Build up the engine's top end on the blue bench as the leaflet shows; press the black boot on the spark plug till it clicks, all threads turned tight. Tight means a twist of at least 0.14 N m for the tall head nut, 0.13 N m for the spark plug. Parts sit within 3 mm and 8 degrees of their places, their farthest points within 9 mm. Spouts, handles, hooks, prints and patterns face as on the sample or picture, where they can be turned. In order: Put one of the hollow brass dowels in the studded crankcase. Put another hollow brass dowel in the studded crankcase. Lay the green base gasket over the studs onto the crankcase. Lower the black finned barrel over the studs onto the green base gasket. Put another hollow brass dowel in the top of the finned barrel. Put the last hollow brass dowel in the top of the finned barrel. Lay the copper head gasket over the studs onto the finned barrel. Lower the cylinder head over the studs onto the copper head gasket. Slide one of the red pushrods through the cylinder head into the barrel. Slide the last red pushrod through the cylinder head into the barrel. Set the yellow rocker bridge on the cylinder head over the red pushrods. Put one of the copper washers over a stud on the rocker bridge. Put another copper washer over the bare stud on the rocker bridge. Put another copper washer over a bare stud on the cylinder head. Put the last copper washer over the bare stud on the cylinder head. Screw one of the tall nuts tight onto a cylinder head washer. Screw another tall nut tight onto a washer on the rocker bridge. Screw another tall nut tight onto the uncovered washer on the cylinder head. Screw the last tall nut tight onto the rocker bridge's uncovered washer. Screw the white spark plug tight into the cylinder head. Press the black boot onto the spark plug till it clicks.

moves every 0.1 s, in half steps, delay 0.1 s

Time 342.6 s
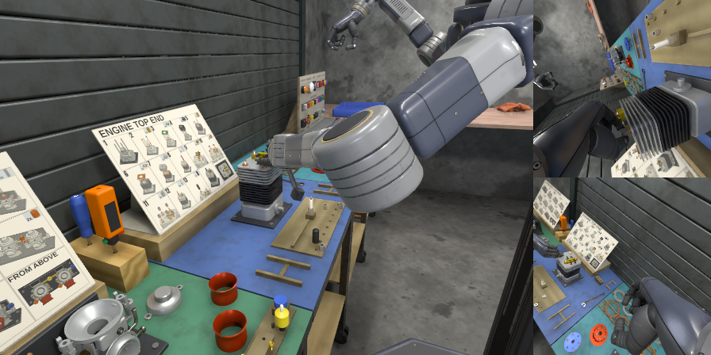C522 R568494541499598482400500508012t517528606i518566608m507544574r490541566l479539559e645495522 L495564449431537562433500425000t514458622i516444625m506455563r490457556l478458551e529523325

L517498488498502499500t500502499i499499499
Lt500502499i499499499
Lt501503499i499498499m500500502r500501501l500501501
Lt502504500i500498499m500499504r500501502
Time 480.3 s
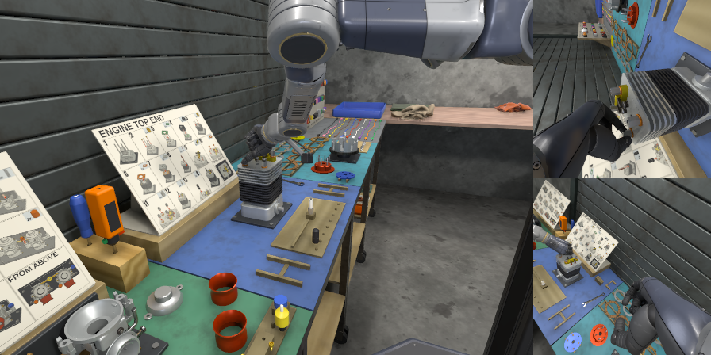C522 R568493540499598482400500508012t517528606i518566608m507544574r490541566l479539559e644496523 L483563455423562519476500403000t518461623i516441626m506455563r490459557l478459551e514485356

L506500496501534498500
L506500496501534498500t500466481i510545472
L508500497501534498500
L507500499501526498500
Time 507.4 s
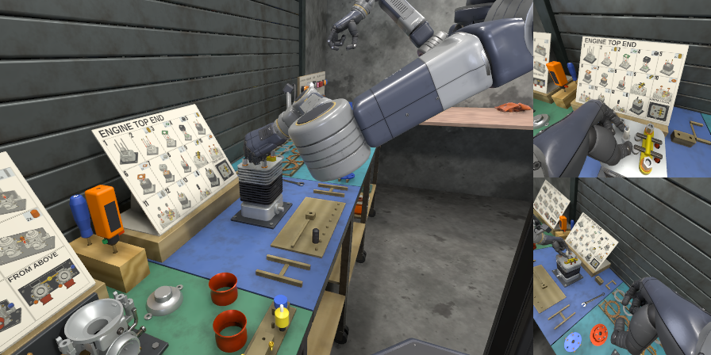C522 R569493540499598482400500508012t517528606i518566608m507544574r490541566l479539559e644495523 L492562455488579560598500519010t515471624i516436625m507456574r490460566l479461559e523524351

hold
hold
hold
Lt500495500i500504500
hold
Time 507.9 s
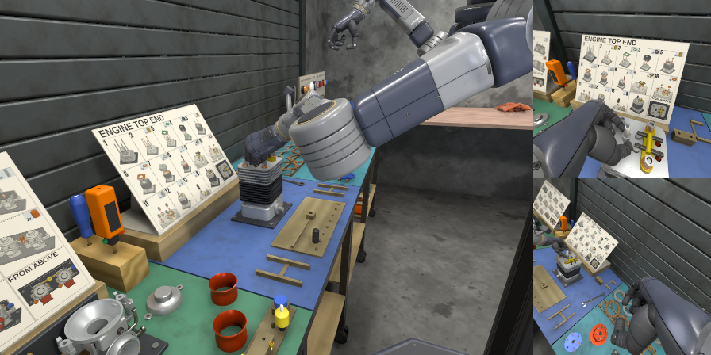C522 R569493540499598482400500508012t517528606i518566608m507544574r491541566l478539559e644495523 L492563455489579560598500519010t515471624i516435625m507456574r490460566l479461559e523523351

Lt500495500i500505500
Lt500496500i500505500
Lt501492498i501508498
Lt503476490i504523490m500500497r500500498l500500498
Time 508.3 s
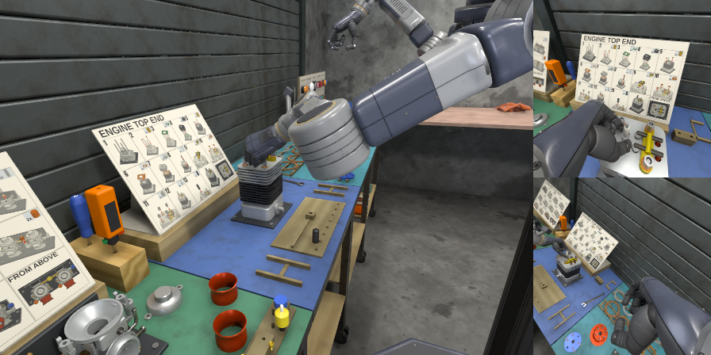C522 R568494540499598482400500508012t517528606i518566608m507544574r491541566l479539559e644495523 L492564455488579560598500519004t515467625i515439626m507456574r490460566l479461559e523524351

Lt505462480i508536479r500500497
Lt506459477i509539476m500500497l500500497
Lt506459477i509540475m500500497r500500497
Lm500500497r500500497l501500498
Lm500500497l501499498
Lm500500497r500500497l501499498
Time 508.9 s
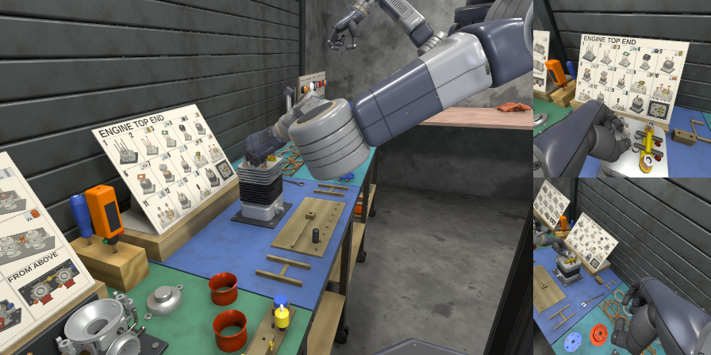C522 R569494540499598482400500508012t517528606i518566608m507544574r491541566l479539559e645495523 L492564455488579560598500519001t515464624i516441625m507456569r490460561l479460556e523524351

hold
Lm500500497r500499497l500500498
hold
L500496496m500500497r500499498l500500498
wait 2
L497496496500514500500m500499498r500499499l500499499
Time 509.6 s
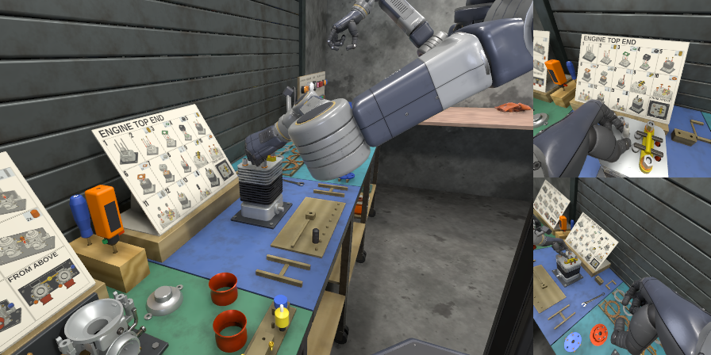C522 R569494540499598482400500508012t517528606i518566608m507544574r491541566l479539559e645495523 L492564455489579560598500519001t515465624i516441625m507456564r490459557l479460552e523524351

L495498496500530500500
L495498496502536501500e493480463
L497496496502538501500r499499499
L496496498500538500500
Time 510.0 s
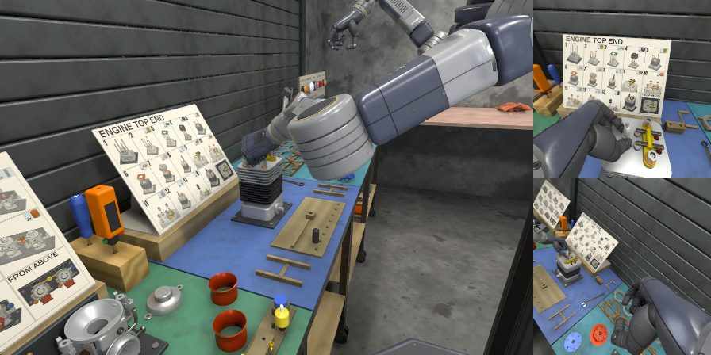C522 R569493540499598482400500508012t517528606i518566608m507544574r491541566l479539559e644495523 L491564455501579561600500498002t517465624i516441625m507455562r490458557l478459551e522521345

L498496499500538500500
L498496499502538501500e483450485
L498496499502534501500
L500494500500522500500t502458476i509539476
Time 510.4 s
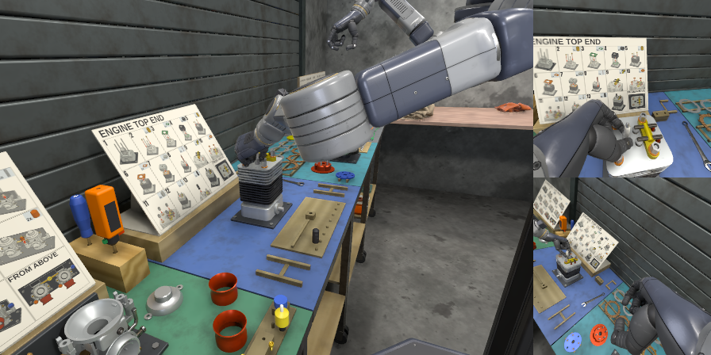C522 R568494540499598482400500508012t517528606i518566608m507544574r491541566l479539559e644495523 L491564455518579558596500470002t518465624i516442625m507455562r490457556l478459551e519513340

hold
hold
L504496497503500499500
hold
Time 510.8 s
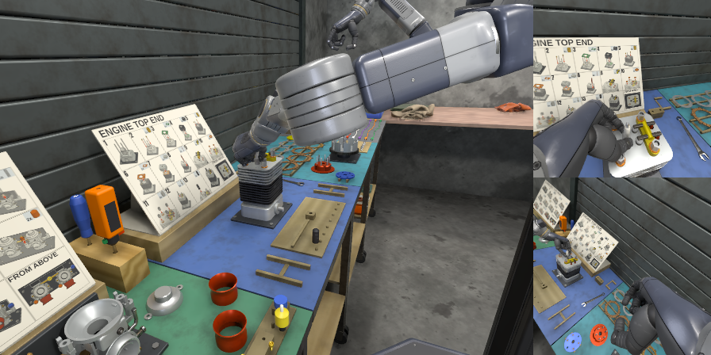C522 R568494540499598482400500508012t517528606i518566608m507544574r491541566l479539559e645495523 L491564455521579557594500465003t518465624i516442625m507455562r489457556l478459551e518509340

hold
L503494499t500458476
hold
L503496499500510500500
L503498499498524499500
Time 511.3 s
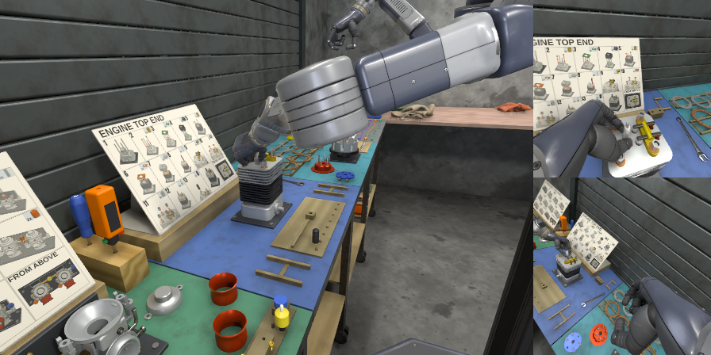C522 R568493540499598482400500508012t517528606i518566608m507544574r491541566l479539559e645495523 L491564455522579557593500464003t518465624i516441625m507455562r489457556l478459551e518509340

L501498498500530500500
L500496500500530500500e494480513
L500494500500530500500
L502494501501534498500
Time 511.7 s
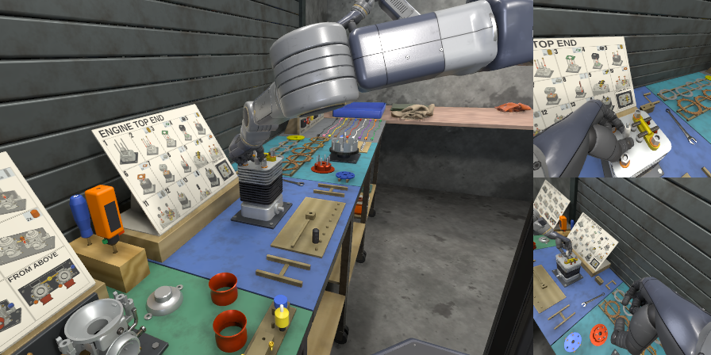C522 R569494540499598482400500508012t517528606i518566608m507544574r491541566l479539559e645495523 L490564455533580551584500446003t520466625i516442624m507455562r489457556l478459551e516501342

L502494501503532499500
L504494500503520499500t495457475i508537477
hold
hold
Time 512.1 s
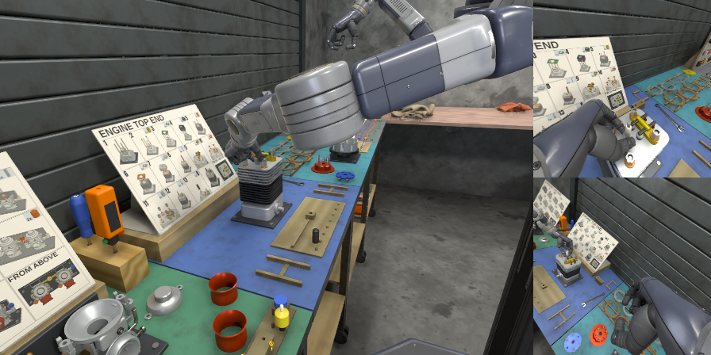C522 R568494540499598482400500508012t517528606i518566608m507544574r491541566l479539559e645495523 L490564455540579546574501433003t523467625i516443624m507455562r489457556l478459551e518510342

Lt497460479i507534481
L507492499t495481493i503516493
Lt500501500i500499500
Lt500502500i500498500
Lt500502499i500497500
Lt501502499i500497500
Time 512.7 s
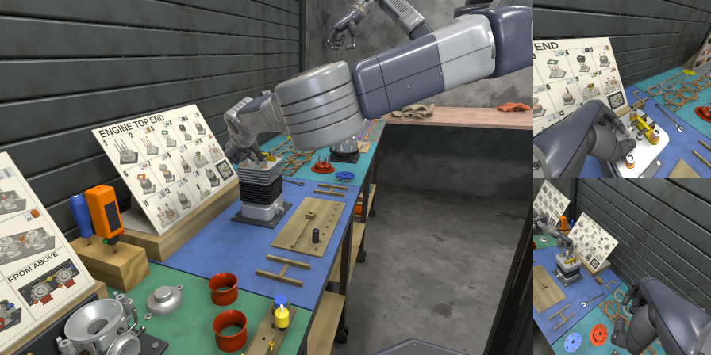C522 R568493540499598482400500508012t517528606i518566608m507544574r491541566l479539559e645495522 L490564455540579546574501433007t522470625i516441624m507455562r489457556l478459551e518510342

hold
Lt500502500
hold
hold
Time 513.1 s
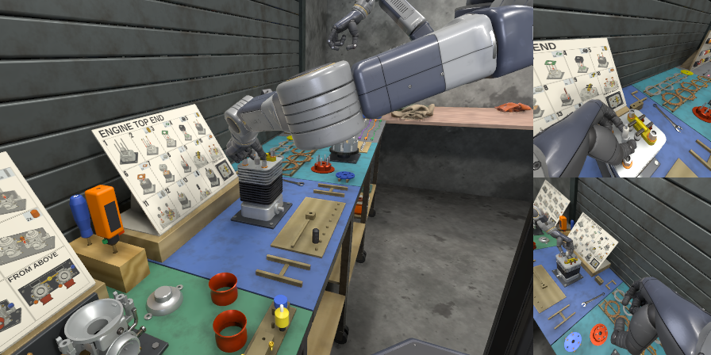C522 R569494540499598482400500508012t517528606i518566608m507544574r491541566l479539559e645495523 L491563456541579545573500432011t523472624i516437625m507455562r489457556l478459551e518510343

L502498496
hold
hold
Li500501499
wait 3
L502474496t499506500i500497500m500500501r500500501l500500501
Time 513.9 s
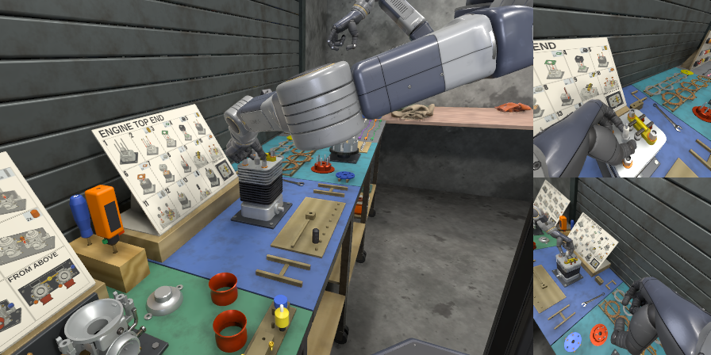C522 R569494540499598482400500508012t517528606i518566608m507544574r491541566l479539559e645495523 L491563456541579545573500432011t523472624i516437624m507455562r489457556l478459551e518510343

L502448496t496506500i499493501m500501505r500500503l500500503e491464496
L502428496498502504500t494504500i499492501m500501506r500501503l500501503e487440496
L505422494494502508500t494500500i499497501m499500506r500502507l501502505e487436500
L525446476487504514500t496499500i500500501m499500506e493438486
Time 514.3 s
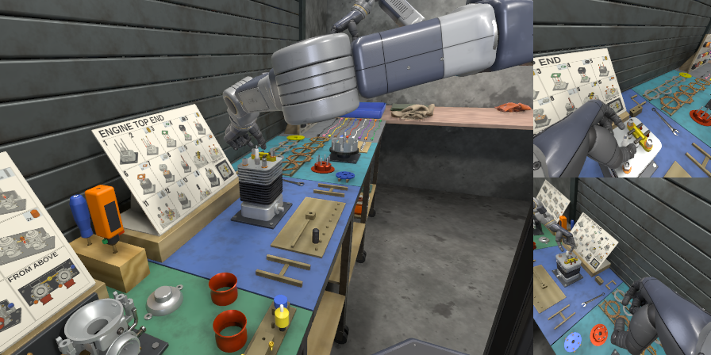C522 R569494540499598482400500508012t517528606i518566608m507544574r491541566l479539559e645495523 L491551455540581544573501432019t519477624i515430625m507456567r490458559l478459554e516503341

L544482454482508518500m500500502r500500504l500500503e500436467
L554520437484508519500m500500502r500500502l500500502e504446460
L560546431485506517500t499499500m500500502r500500502
L561554432486506515500l501500501
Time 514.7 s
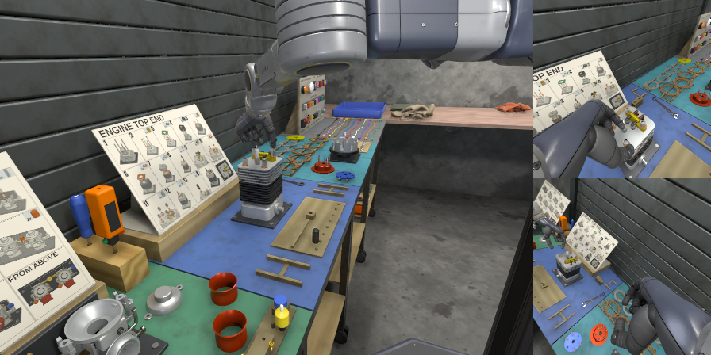C522 R569494540499598482400500508012t517528606i518566608m507544574r491541566l479539559e645496523 L500551445530590532570502428018t516476624i515431626m506456571r490459564l478460558e516488335

L561556432486508515500m500500502l501500501
L561558432486508515500m500500502
L563558433486506515500
Re497498501 L561556432485506517500e515544463
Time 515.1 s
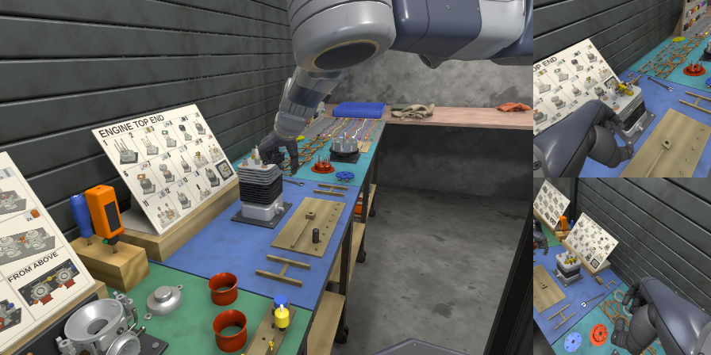C522 R569494540499598482400500508012t517528606i518566608m507544574r491541566l479539559e644495523 L513564429520596520565502424017t515475624i515431626m506456573r490459566l479460559e519486326

L559556433485506517500
L556560438485506517500
L549564448485506517500
L531570468486506515500
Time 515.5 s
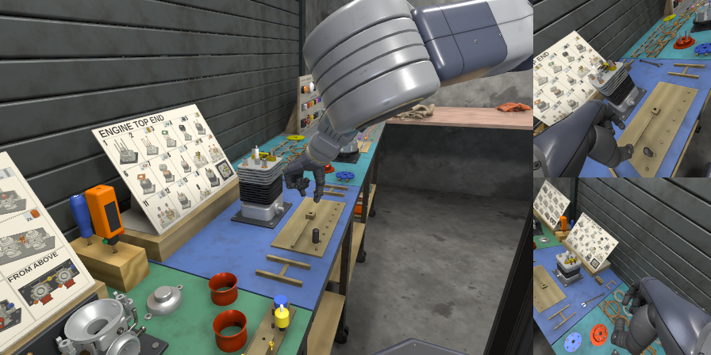C522 R569493540499598482400500508012t517528606i518566608m507544574r491541566l479539559e645495523 L526577415508599509562502422017t515475624i515431626m506456574r490459566l479460559e524499317

L513574486487506514500e504552520
L504562495491504509500
L503542499496502505500
L503520499
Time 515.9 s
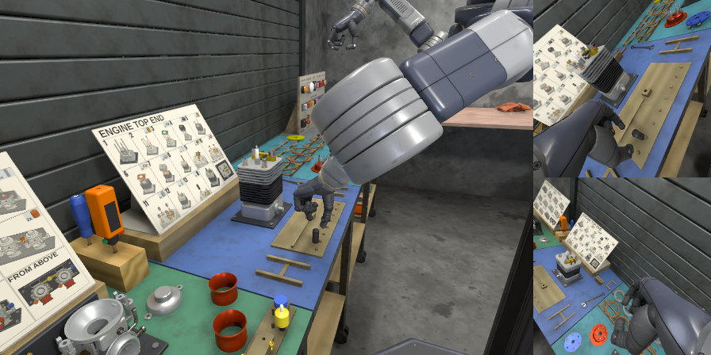C522 R568494540499598482400500508012t517528606i518566608m507544574r491541566l479539559e644495523 L528592412500600500559500420017t515475624i515431626m506456574r490459566l479460559e526511318

hold
hold
hold
hold
hold
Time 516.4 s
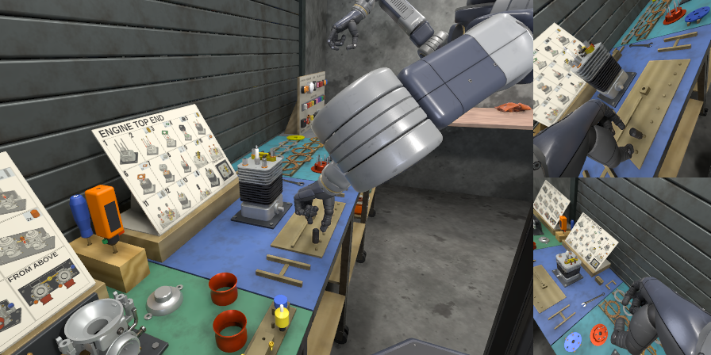C522 R569494540499598482400500508012t517528606i518566608m507544574r491541566l479539559e645495523 L529593412500600500559500419017t515475624i515431626m506456574r490459566l479460559e527513319

L500500500
hold
L501500498
L501500498
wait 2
L500508509
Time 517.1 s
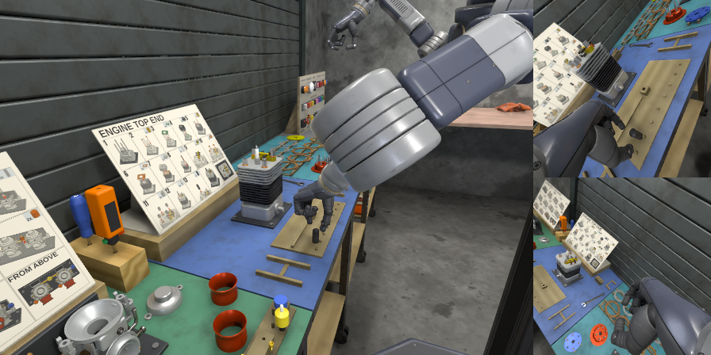C522 R569494540499598482400500508012t517528606i518566608m507544574r491541566l479539559e645495523 L528594413500600500559500419017t515475624i515431626m506456574r490459566l479460559e527514319

L500518518
L502524514
L502524505
L501522498
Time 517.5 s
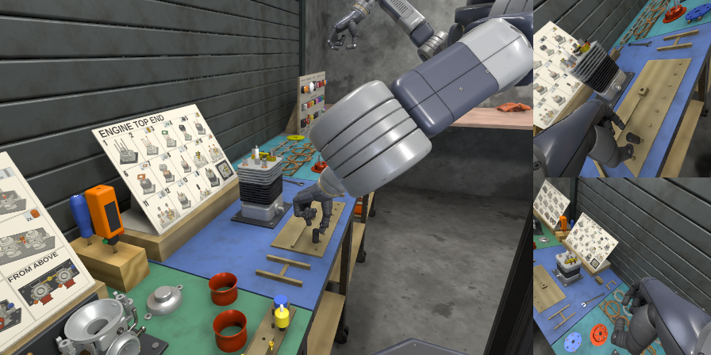C522 R569494540499598482400500508012t517528606i518566608m507544574r491541566l479539559e645495523 L528597416500600500559500419017t515475624i515431626m506456574r490459566l479460559e527517322

L502520496
L502512496
hold
hold
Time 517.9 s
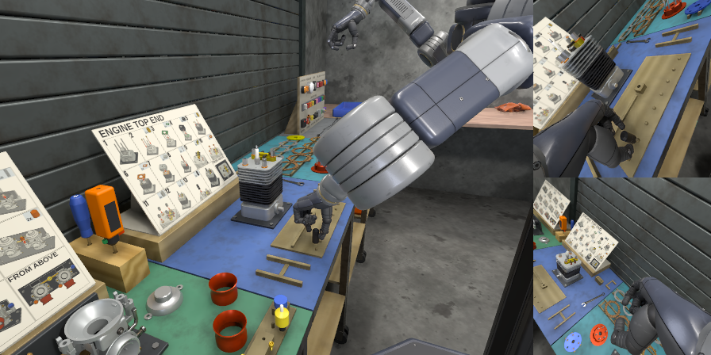C522 R569493540499598482400500508012t517528606i518566608m507544574r491541566l479539559e645495523 L528601416500600500559500419017t515475624i515431626m506456574r490459566l479460559e528520323

Lt500496500i500505500
Lt500495500i500506500
L499500497t500495500i500506500
Lt500495500i501507500
Lt500496500i501506500
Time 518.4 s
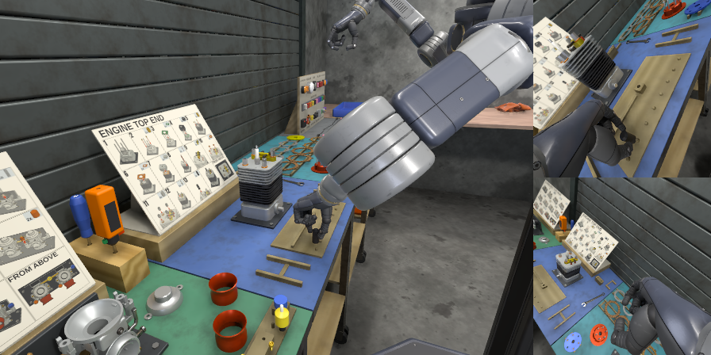C522 R569494540499598482400500508012t517528606i518566608m507544574r491541566l479539559e645495523 L528602416500600500559500419010t515471624i515436626m506456574r490459566l479460559e528520323

Lt500496500i501507500
Lt500496499i500506498
Lt501487496i502513495m500501498r500500498l500500499
Lt502479492i504520491m500500497r500500497l500500497
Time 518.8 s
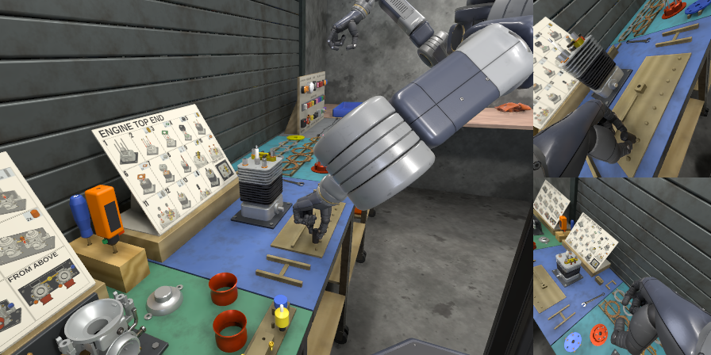C522 R569494540499598482400500508012t517528606i518566608m507544574r491541566l479539559e645495523 L528602416500600500559500419006t515469625i516440626m506456574r490459566l479460559e528520323

Lt502476491i504521491
Li503522491m500500497r500500497
Lt504478492m500500497r500500497l501499498
Li501522490m500500497l501499498
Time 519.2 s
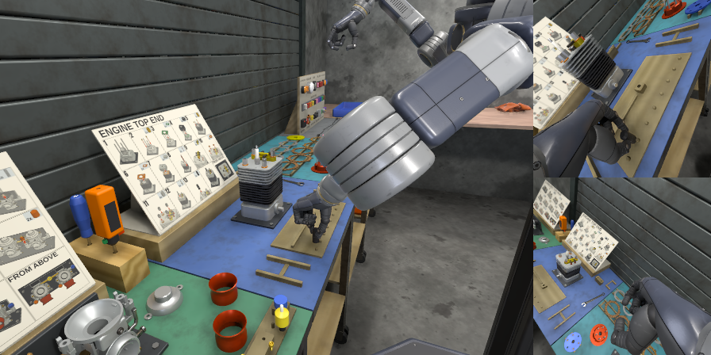C522 R569494540499598482400500508012t517528606i518566608m507544574r491541566l479539559e645495523 L528602416500600500559500419003t513467624i519442626m506456571r490460563l478460556e528520323

Lt507479492m500500497r500500497l501499498
hold
L501496498t505478492i504522491m500500497r500499497l500500498
L501482498e489482504
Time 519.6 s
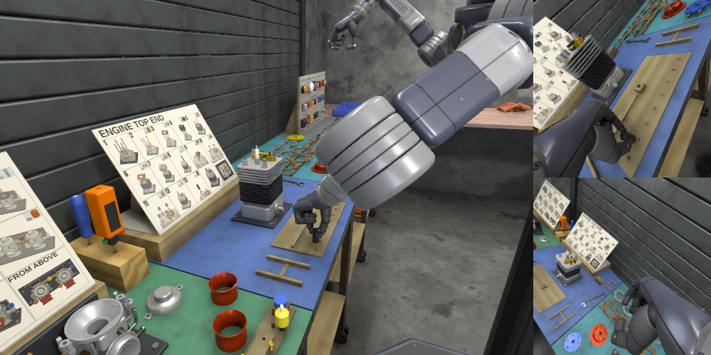C522 R569494540499598482400500508012t517528606i518566608m507544574r491541566l479539559e645495523 L528602416500600500559500419004t516467624i516442625m506456567r490460559l479459554e528520323

L501464498500502500500
L500442500t502478492i501522490m500499497r500499498l500499498
L495424506502504501500
L479422521501506503500
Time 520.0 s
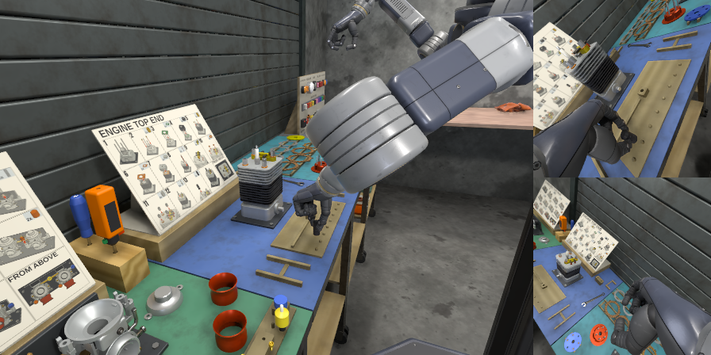C522 R569494540499598482400500508012t517528606i518566608m507544574r491541566l479539559e645495523 L528594416500600500559500419003t515467624i520442626m506456565r490459557l478459552e525514322

L464426538t506478492i499522490r500499499e465428536
L456430550502504501500e467424546
L452434555502506501500t508478492
L452436555502506501500i504521491
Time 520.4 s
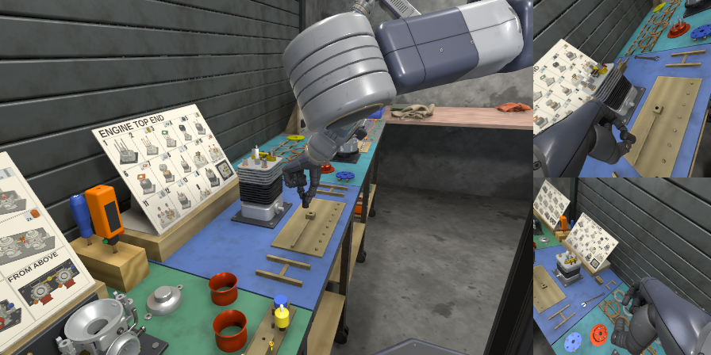C522 R569493540499598482400500508012t517528606i518566608m507544574r491541566l479539559e645495523 L521577424499600501555501417004t516468624i516442625m506455563r490458556l478458551e519499329

L452434555502504501500
L453434553502504501500t501477491
L453434553504504500500e495448542
L451434552504504500500
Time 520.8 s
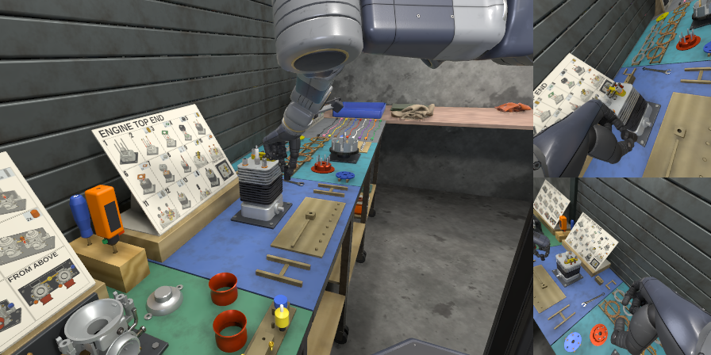C522 R569494540499598482400500508012t517528606i518566608m507544574r491541566l479539559e645495523 L509563437498600502552502415004t520468624i516442625m506455563r490457556l478458551e515486339

L450436554502504501500
L453436553502504501500t499478492
L454438549502504501500
L460452541502504501500e500496538
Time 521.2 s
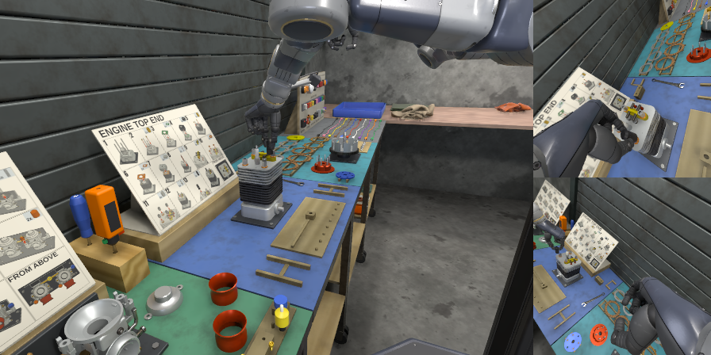C522 R569494540499598482400500508012t517528606i518566608m507544574r491541566l479539559e645495523 L498549449498600503549504413004t519467624i516442625m506455563r490457556l478458551e515478348

L470472530502504501500e500500533
L484498515
L496518503
L502518496
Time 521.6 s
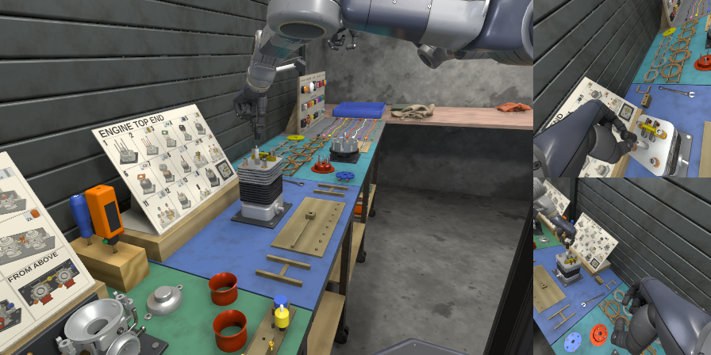C522 R569493540499598482400500508012t517528606i518566608m507544574r491541566l479539559e645495523 L491542457498600504547505412004t518467624i516442625m506455563r490457556l478458551e515478354

hold
hold
hold
hold
hold
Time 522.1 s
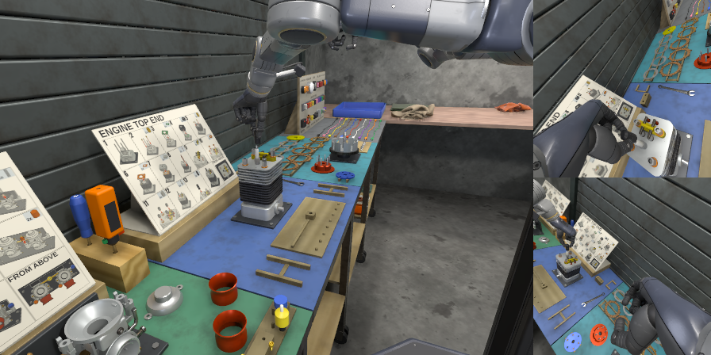C522 R569494540499598482400500508012t517528606i518566608m507544574r491541566l479539559e645495523 L491545457498600504547505412004t518467624i516442625m506455563r490457556l478458551e515479354

hold
L502498496t500478492
hold
hold
L500498496
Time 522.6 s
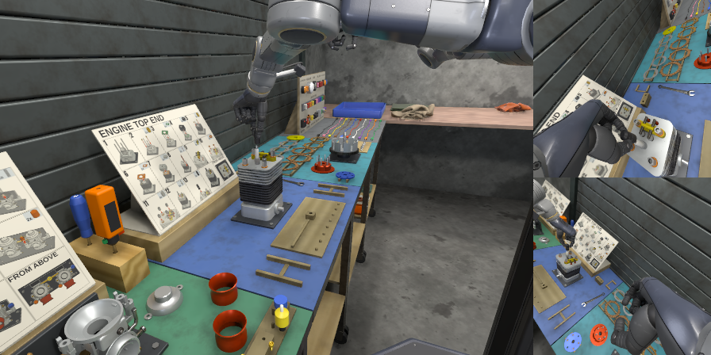C522 R569494540499598482400500508012t517528606i518566608m507544574r491541566l479539559e645495523 L491545457498600504547505412004t516467624i516442625m506455563r490457556l478458551e515479354

L496500494496500498500
L496502494
L500506496499500497500
L502508496
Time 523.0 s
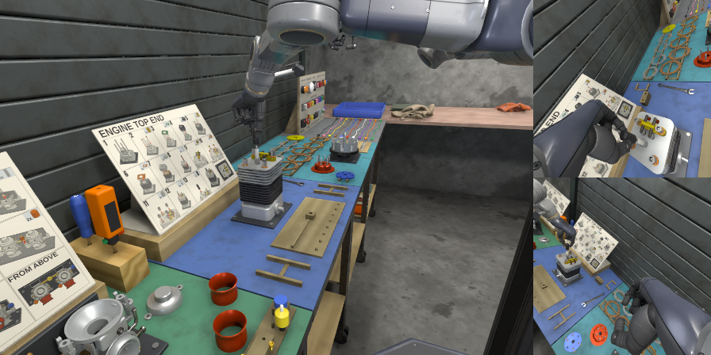C522 R569494540499598482400500508012t517528606i518566608m507544574r491541566l479539559e645495523 L490545456499600503547503412004t515467624i516442625m506455563r490457556l478458551e515480355

L502510496t503477492
L502510496
L502510496
L502508496
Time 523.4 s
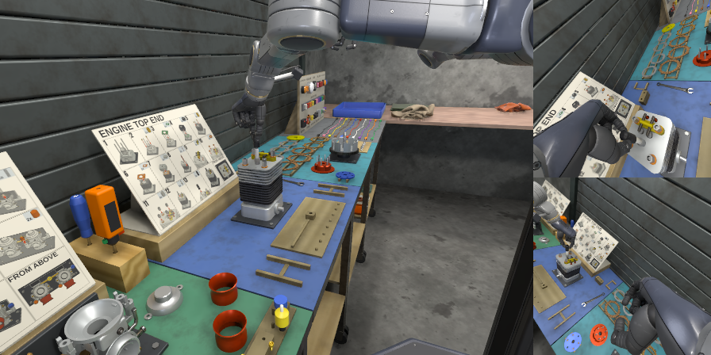C522 R569494540499598482400500508012t517528606i518566608m507544574r491541566l479539559e645495523 L491548456500600503547502412004t515467624i517442625m506455563r490457556l478458551e515481355

L501508498t504477491
L501510498
L502510496
L502508496
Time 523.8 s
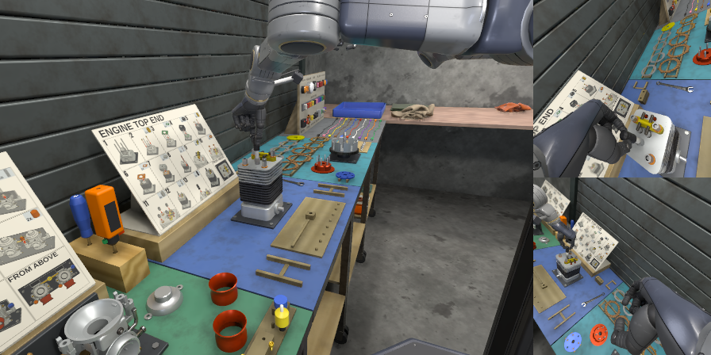C522 R569494540499598482400500508012t517528606i518566608m507544574r491541566l479539559e645495523 L490550456500600503547502412004t515467624i516442625m506455563r490457556l478458551e514483355

L502508496
L502510496
L502510496
L500506496
